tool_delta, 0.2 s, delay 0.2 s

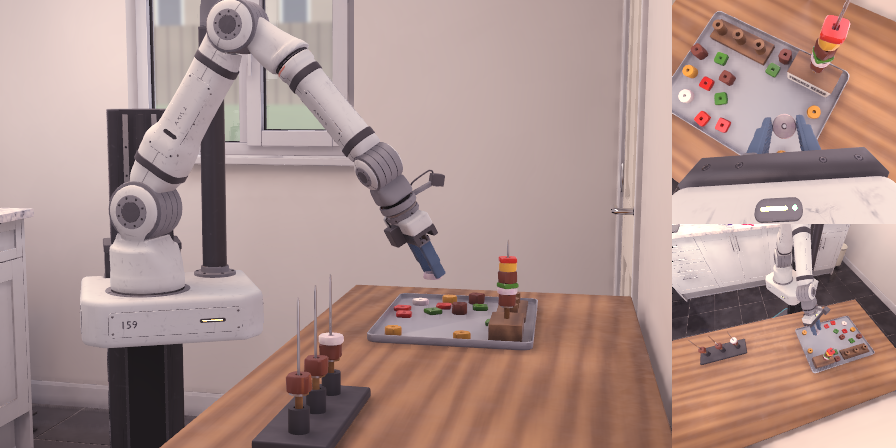R 180 304 1771, 47 87 18, 35 0 -94, 34. Base. Camera 432, 0 12 99, 100 0 0

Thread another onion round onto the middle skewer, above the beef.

R455569430494500511499 B500500500
